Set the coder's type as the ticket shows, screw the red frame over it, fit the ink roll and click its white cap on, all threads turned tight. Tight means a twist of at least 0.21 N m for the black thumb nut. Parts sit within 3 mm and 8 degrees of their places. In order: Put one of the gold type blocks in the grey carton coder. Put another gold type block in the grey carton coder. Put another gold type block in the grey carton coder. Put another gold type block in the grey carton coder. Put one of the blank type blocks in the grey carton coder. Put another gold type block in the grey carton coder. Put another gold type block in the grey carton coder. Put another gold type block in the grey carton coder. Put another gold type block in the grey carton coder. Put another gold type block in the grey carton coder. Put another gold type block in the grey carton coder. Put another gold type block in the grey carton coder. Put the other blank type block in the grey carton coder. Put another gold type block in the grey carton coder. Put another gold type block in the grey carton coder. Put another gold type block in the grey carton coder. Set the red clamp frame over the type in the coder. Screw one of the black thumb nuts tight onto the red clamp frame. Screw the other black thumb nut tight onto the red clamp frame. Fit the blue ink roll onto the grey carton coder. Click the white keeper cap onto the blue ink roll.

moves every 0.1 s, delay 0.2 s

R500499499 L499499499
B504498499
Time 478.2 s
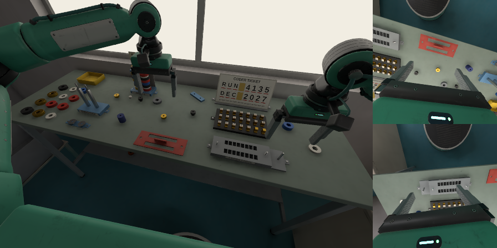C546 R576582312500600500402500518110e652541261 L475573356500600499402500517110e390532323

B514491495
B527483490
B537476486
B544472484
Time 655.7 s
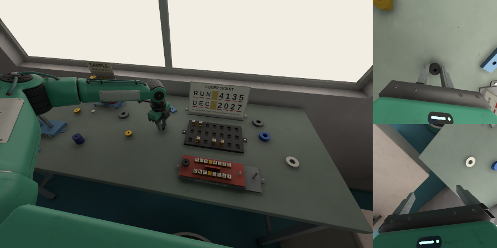C546 R653584294500600500430500572110e662555205 L470636374500600500551500586029e392556329

L499483499
L501474497
L504466495
L509466491
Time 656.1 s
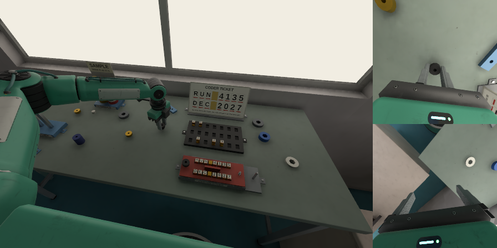C546 R653584294500600500430500572110e662555205 L470634374500600500551500586029e392554329

L515469487500499500500e507483502
L521476483500492500500
L525483479500485500500
L528490476500483500500
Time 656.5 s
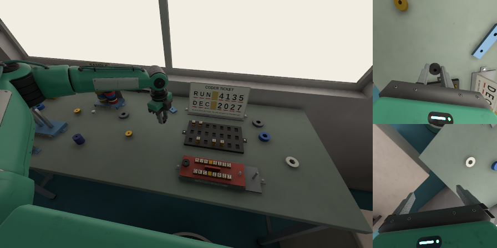C546 R653584294500600500430500572110e662555205 L475618370500600501550500587029e393547329

L529495475499483500500
L530498475499484500500e522495509
L530499475500486500500e524494509
L530499475500487500500e525497509
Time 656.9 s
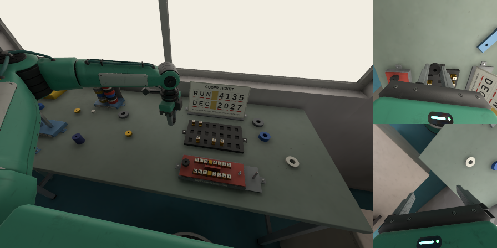C546 R652584294500600500430500572110e662555205 L487613361499600500528500596029e400543332

L530499475500487499500e525498508
L530500475500486499500e527499508
L530499475500486500500e530499508
L530499475500487500500e531498507
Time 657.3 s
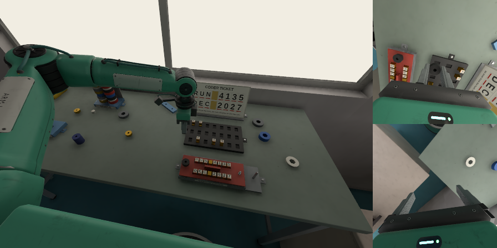C546 R652583294500600500430500572110e662555205 L501613350499600500507500600029e411541335

L530499475500487499500e531496505
L529499475500486499500
L529499475499486500500
L530499476499487500500
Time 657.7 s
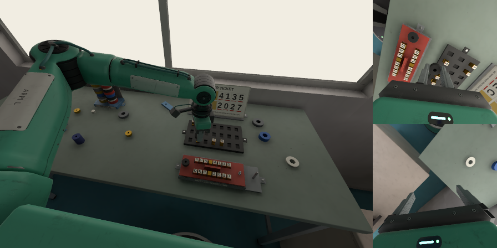C546 R652583294500600500430500572110e662555205 L515613339499600501486499599029e424539338

L530500475500487500500
L529500475500487500500
L529499475500487499500e536496498
L530498475500487499500
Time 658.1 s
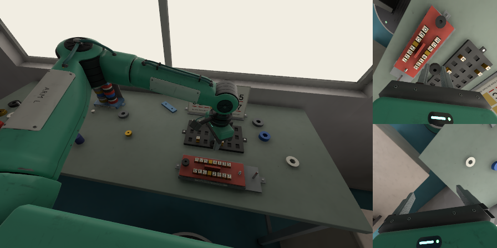C546 R652583294500600500430500572110e662555206 L528613328498600500466499594029e439539339

L529499476500486500500
L525501479500485500500
L521502482500486499500
L516506486500492499500
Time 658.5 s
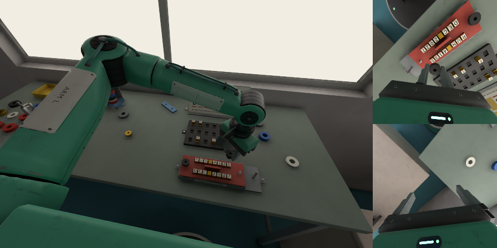C546 R652584294500600500430500572110e661555206 L542613318498600500447499585029e454538338

L511510490500497500500
L507514493
L504516495
L501515497
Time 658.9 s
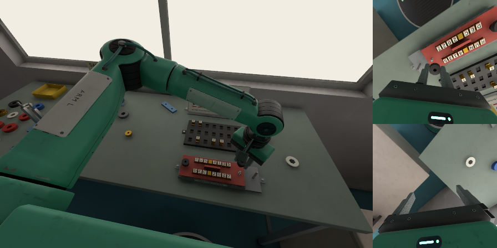C546 R652584294500600500430500572110e661555206 L550616312498600500436499577029e464540336

L499512499e503505500
L498507500
hold
L499499499
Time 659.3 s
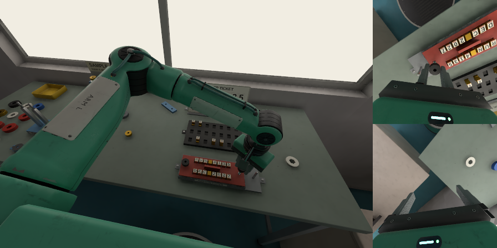C546 R652584294500600500430500572110e661555206 L551623311498600500436499577029e466543336

hold
hold
L500500499500500499500
L501501499501500499500
L500503499501500499500
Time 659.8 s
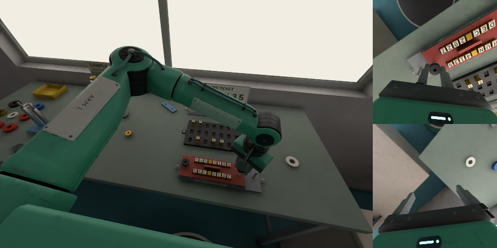C546 R652584294500600500430500572110e661555206 L551624311498600500436499577029e466543336

L499503499
L498503499
L499504499
L499504499
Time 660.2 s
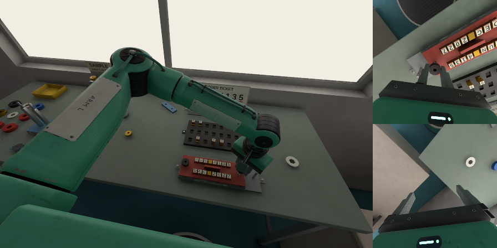C546 R652584294500600500430500572110e661555206 L551625311500600501436499577029e466544336

L499504500
L499504499
L499503499
hold
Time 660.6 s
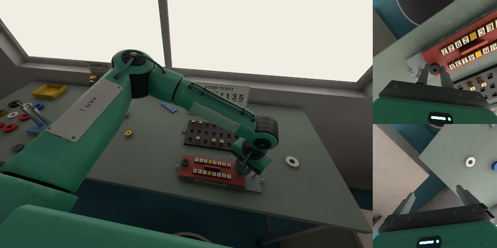C546 R652584294500600500430500572110e661555206 L551627311499600501436499577029e467545336

hold
hold
L499500499500504500500
L499500499500521500500
L499500499500540500500e501503500
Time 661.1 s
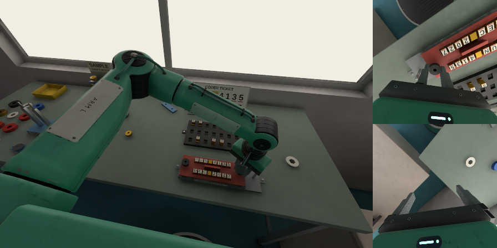C546 R652584294500600500430500572110e662555206 L551628311499600501437499577029e467546336

L499500499500549500500
L499500499500550500500
L499500500500550500500e501503500
L499500500500550500500
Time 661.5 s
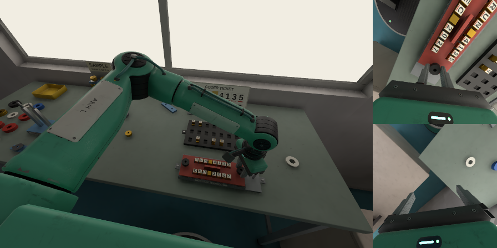C546 R652584294500600500430500572110e661555206 L551628311499600501490499600029e466546337

L500500500500551500500
L500500500500551500500
L500500500501550500500e501502500
L500500500501550500500
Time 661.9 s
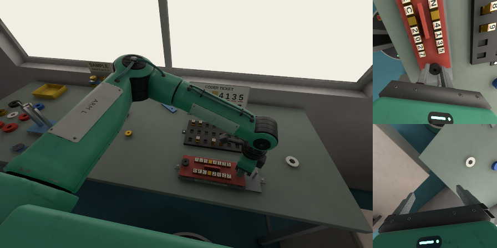C546 R652583294500600500430500572110e662555206 L551628311499600500562500579029e466548337

L500500500500550500500
L500500500500550499500e501504500
L500500500500550499500
L500500500500550500500
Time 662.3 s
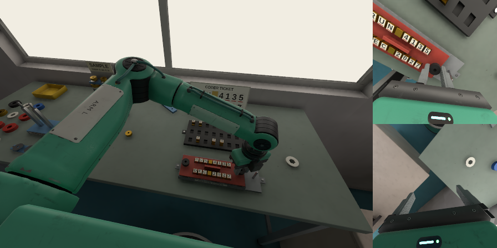C546 R652584294500600500430500572110e662555206 L551628311499600500599501515029e466550337

L500500500500550500500e500501500
L500500500500550499500
L500500500501550499500
L500500500500551499500e500501500
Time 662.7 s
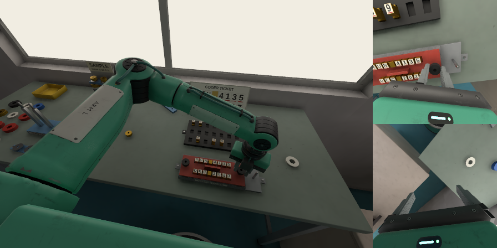C546 R652583294500600500430500572110e662555206 L551628311499600500582501442029e466550337

L501500500500550499500
L501500500500546500500
L501500500500529499500
L501499500500511499500
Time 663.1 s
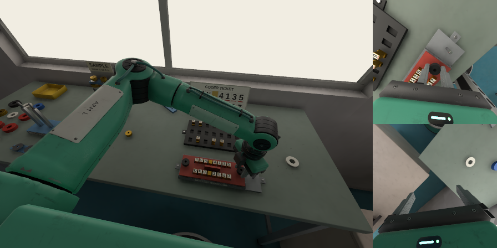C546 R652583294500600500430500572110e662555206 L551628311499600500520501402029e466550337

hold
hold
L499499499500500500500
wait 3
L499499499500500500510
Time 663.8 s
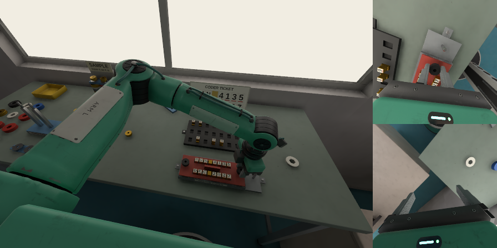C546 R652584294500600500430500572110e661555206 L551628311499600500502500400028e465551337

hold
L499499499500498500500
L499499500501481499500
L499500500501461499500
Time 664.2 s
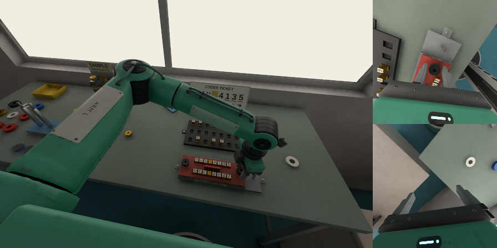C546 R652584294500600500430500572110e661555206 L551628311499600500502500400038e465551337

L499500500500451500500e503498499
L499499499500448500500
L499499499500448500500
L499499499500448499500e500499500
